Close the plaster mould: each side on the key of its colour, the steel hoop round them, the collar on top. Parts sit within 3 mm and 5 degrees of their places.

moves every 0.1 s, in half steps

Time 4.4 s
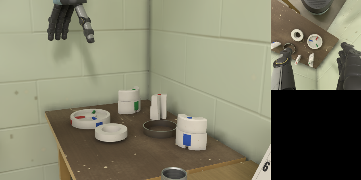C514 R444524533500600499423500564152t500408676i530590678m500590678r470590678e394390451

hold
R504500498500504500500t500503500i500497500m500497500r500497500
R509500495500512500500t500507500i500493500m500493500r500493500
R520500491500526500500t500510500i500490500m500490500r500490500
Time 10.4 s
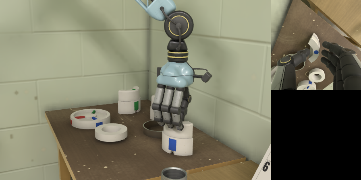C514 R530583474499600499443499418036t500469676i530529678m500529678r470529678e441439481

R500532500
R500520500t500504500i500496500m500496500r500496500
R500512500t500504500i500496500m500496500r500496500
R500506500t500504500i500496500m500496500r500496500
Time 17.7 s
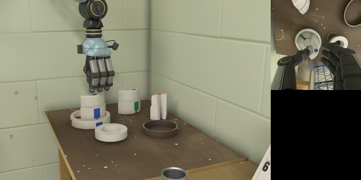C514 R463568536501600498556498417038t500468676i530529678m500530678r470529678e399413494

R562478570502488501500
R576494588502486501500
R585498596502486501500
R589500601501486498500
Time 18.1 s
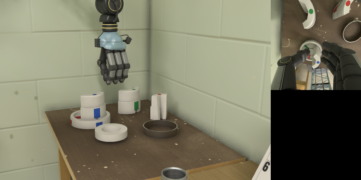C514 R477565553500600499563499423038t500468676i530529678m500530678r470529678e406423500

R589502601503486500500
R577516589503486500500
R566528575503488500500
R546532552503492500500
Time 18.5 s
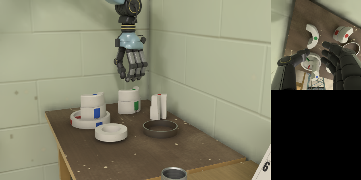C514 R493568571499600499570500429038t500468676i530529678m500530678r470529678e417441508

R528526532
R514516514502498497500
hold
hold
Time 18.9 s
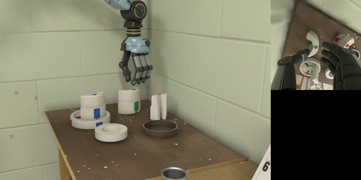C514 R497572576500600499572500431038t500468676i530529678m500530678r470529678e420447510

R498500499
hold
R500502500
R503506502499500502500
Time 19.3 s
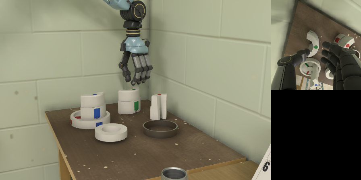C514 R497572576500600500572500430038t500468676i530529678m500530678r470529678e419447510

R503518502497500500500
R503532502
R499542502
R500546500
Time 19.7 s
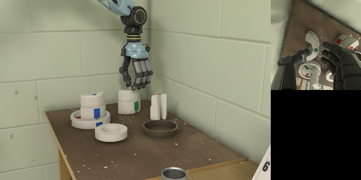C514 R498579576500600498572499430038t500468676i530529678m500530678r470529678e421451512

R500546500t500503500i500498501m500497500r500498501
R500540500t500505500i500496501m500495500r500496501
R500528500m500495500
R501518498t500505500i500495500m500495500r500494500
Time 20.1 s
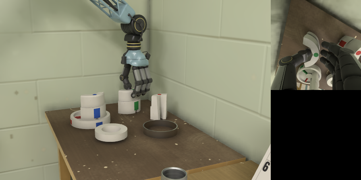C514 R498586576500600498572499431030t500472676i530526678m500525678r470526679e422456513

R500512500t500505500i500494500m500495500r500494500
R500504500t500505500i500494500m500495500r500494500
Rt500505500i500494500m500495500r500494500
Rt500500501i500494500m500499500r500494500
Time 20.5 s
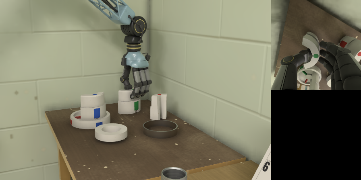C514 R498587576500600499572499431022t500476676i530519678m500522679r470519679e422456514

Rt500499500i500494500r500494500
Ri500494499r500494499
Ri500494499r500494499
Ri500494500r500499500
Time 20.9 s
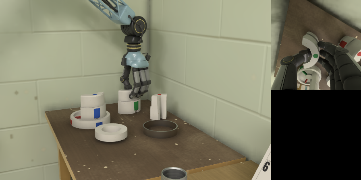C514 R498587576500600499572499431023t500475676i530513678m500522679r470513678e422456514

Rt500503499i500499500m500497499r500498499
Rt500514496i500495498m500493498r500494498
Rt500520492i500492496m500489496r500490496
hold
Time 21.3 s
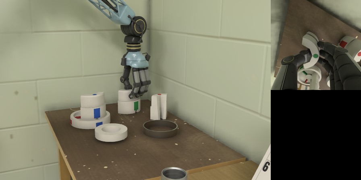C514 R497587576500600499572499431019t500477676i530512678m500520678r470513678e422456514

Rt500519493i500490496m500489497r500489496
Rm500489497
R498492499500496500500
R495480496500492500500r500490496
R485458493500478500500t500520492m500489496
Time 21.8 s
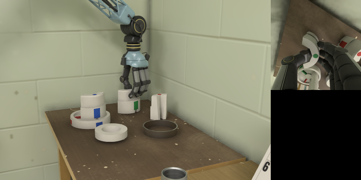C514 R497586576500600498574499432019t500477676i530512678m500519678r470512678e422455513

R474436487500462500500t500523490i500488495m500488495r500488495
R462410483502444501500t500525489i500487494m500486495r500487494
R455394477500430503500
R449388475499420502500
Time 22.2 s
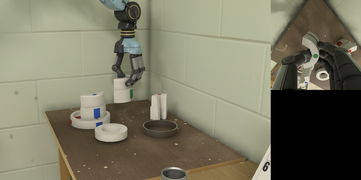C514 R491570573500600499593499462018t500478676i530512678m500519678r470512678e418440506

R444394474499414502500e478406434
R443408475500412500500
R446426472499414502500
R444450474499414502500
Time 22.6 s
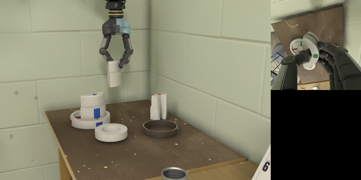C514 R479552567501600499598499522018t500478676i530512678m500519678r470512678e413422494

R446472475499414502500
R444488474499414502500
R446494472499414502500
R444498474499416502500
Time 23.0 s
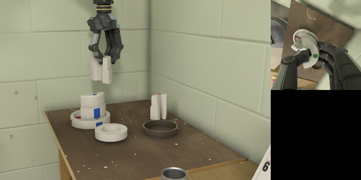C514 R468549562501600499568500574018t500478676i530512678m500519678r470512678e412414485

R446498475499418502500
R453500478499428502500
R461502482499440502500
R474508487499458502500
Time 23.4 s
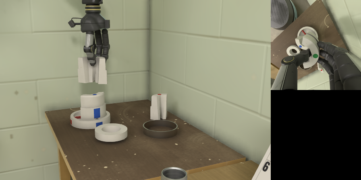C514 R459549557501600499523500597018t500478676i530512678m500519678r470512678e411410478

R485512493500476503500
R494510498502490501500
hold
R498498499
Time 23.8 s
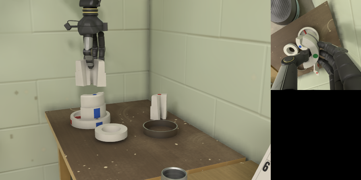C514 R457552557500600500511500599018t500478676i530512678m500519678r470512678e412410477

hold
R501498498497500500500
hold
hold
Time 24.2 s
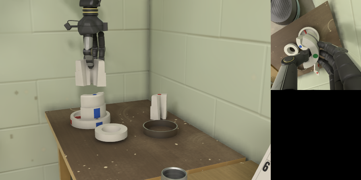C514 R457552557500600499511501599018t500478676i530512678m500519678r470512678e412410477

R499506502
R499516502498498499500
R498530503
R498540503497498500500
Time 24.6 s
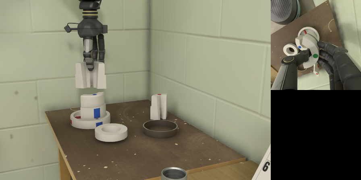C514 R457555557500600499510501599018t500478676i530512678m500519678r470512678e413411479

R500558500
R500570500
R500570497
R498556496
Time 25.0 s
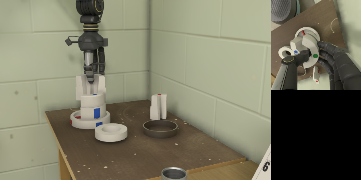C514 R456568557500600497510503600018t500478676i530512678m500519678r470512678e417418485

R499542494
R498534493
R499526494
R499520494
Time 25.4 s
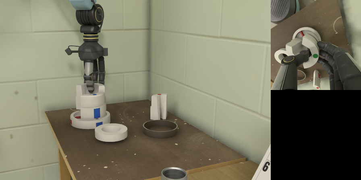C514 R456576556500600498510502599018t500478676i530512678m500519678r470512678e419422487

R501516496
R500514497
R498512499
R498510499
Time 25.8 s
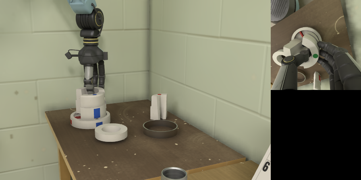C514 R456580555500600498510502600018t500478676i530512678m500519678r470512678e420423488

R500510500
R501510498
R501506498
hold
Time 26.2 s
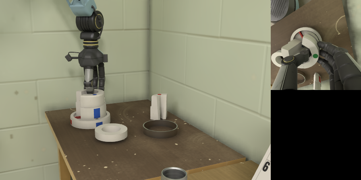C514 R456582555500600498510502600018t500478676i530512678m500519678r470512678e421424489

hold
R500502500t500513495i500493497m500493498r500494498
R500500500t500501500i500499500m500499500r500499500
Rt500499500i500501500m500501500r500501500
hold
Rt500500499i500501500m500501500r500501500
Rt500500499i500501500m500501500r500501500
Rt500496500i500506500m500505500r500506500
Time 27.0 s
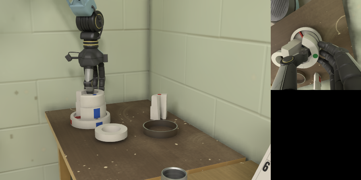C514 R456582555500600498510502600023t500475676i530514678m500521678r470514678e421424489

Rt500491500i500513500m500509500r500514500
R500496500t500488500i500515500m500509500r500515500
R500486500t500493500m500505500
R500470500t500498500
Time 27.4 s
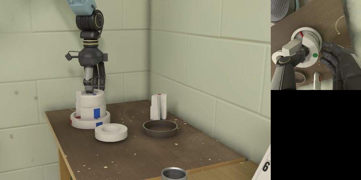C514 R456580555500600498510502600041t500465676i530528678m500530678r470528678e421424489

R503450500t500502500e491474475
R516438500500496500500t500503500e496472469
R534440499500492500500e505480468
R560452499500486500500
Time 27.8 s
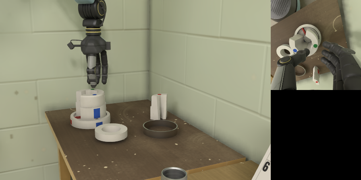C514 R461569555501600498506502600039t500468676i530529678m500530678r470529678e420419484

R587472497500480500500
R609486497502474501500
R625496497502472501500
R631498496502470501500
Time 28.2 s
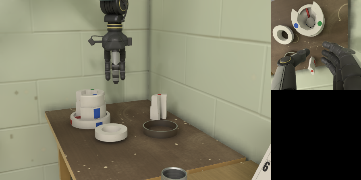C514 R483566555500600499488501599038t500468676i530529678m500530678r470529678e430425479

R632500498501470498500
R629502498501470498500
R628502499501470498500
R619508498503472500500
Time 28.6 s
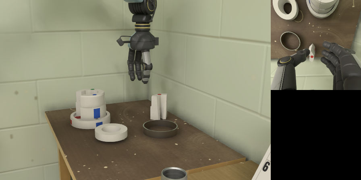C514 R509566555499600499467501594038t500468676i530529678m500530678r470529678e443439477

R599522497503476500500
R574530497501482498500
R544528499
R523518500502494497500
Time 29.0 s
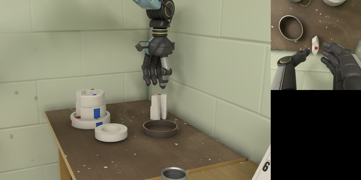C514 R522572554499600500457500590038t500468676i530529678m500530678r470529678e452452477

R508510499501498498500
hold
hold
hold
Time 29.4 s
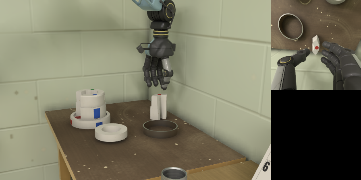C514 R523572554499600500456500590038t500468676i530529678m500530678r470529678e452454477

hold
hold
R500504503
R501512506498498499500
R499528504
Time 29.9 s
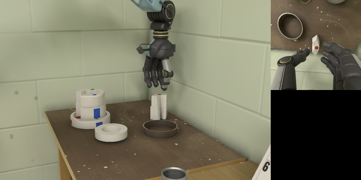C514 R523574555500600499456500590038t500468676i530529678m500530678r470529678e452454478

R499542502
R500548500
R500548500t500502500i500498500m500498500r500498500
R500542500t500505500i500495500m500495500r500495500
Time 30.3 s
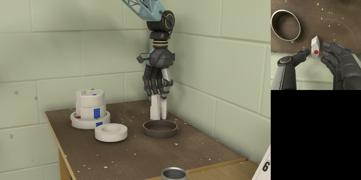C514 R523583555500600499455501590037t500469676i530529678m500529678r470529678e454459479

R500534500t500505500i500495500m500495500r500495500
R500520500t500505500i500495500m500495500r500495500
R499512502t500505500i500495500m500495500r500495500
R500506500t500505500i500495500m500495500r500495500
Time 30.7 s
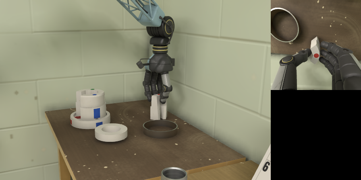C514 R523587555500600499455501590025t500474676i530523678m500523678r470522678e455462480

Rt500505500i500495500m500495500r500495500
Rt500505500i500495500m500500499r500495500
Rt500501500i500495500r500495500
Rt500499500i500495500r500495500
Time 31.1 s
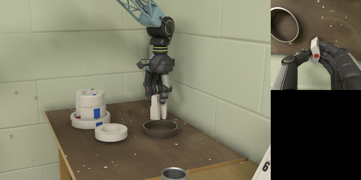C514 R523588555500600499455501590023t500478676i530517678m500524678r470517678e455462480

Ri500495500m500499500r500495500
Ri500495500m500500501r500494500
Rt500506498i500498499m500498500r500498499
Rt500517494i500495497m500493498r500495497
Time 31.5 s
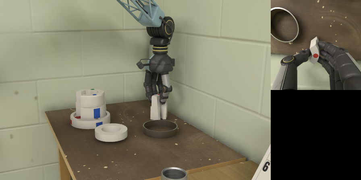C514 R523588555500600499455501590023t500477676i530514678m500523678r470514679e455462480

Rt500526489i500490495m500488496r500491495
Rt500526488i500488494m500488495r500488494
Rt500524489i500486494m500487495r500486494
hold
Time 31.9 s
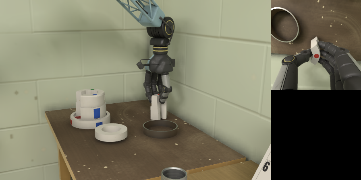C514 R523588555500600499455501590018t500480675i530514678m500522678r470514678e455463480

R498494499i500487495
R498486499
R491470498500496500500
R478452495500488500500
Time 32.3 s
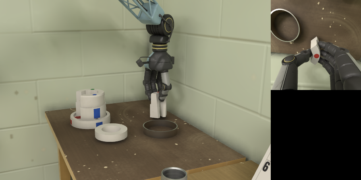C514 R522584555500600499454501589018t500480675i530514678m500522678r470514678e454460480

R458430492500478500500
R436412487500466500500
R416406484499456502500e467400451
R402406481499448502500e463400447
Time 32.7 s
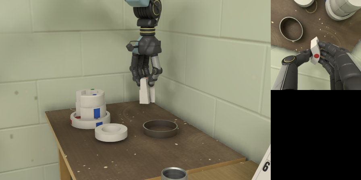C514 R509568552500600500433501574018t500480675i530514678m500522678r470514678e449443473

R395414478499444502500
R391420477499440502500
R383432476499438504500
R381446477499434504500
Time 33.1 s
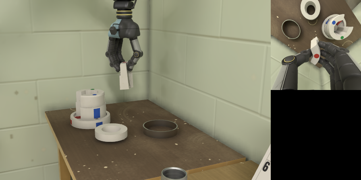C514 R486553548500600500409500540018t500480675i530514678m500522678r470514678e439424462

R377464474499434504500
R375482475498434503500
R377494474498434503500
R381498477499434504500
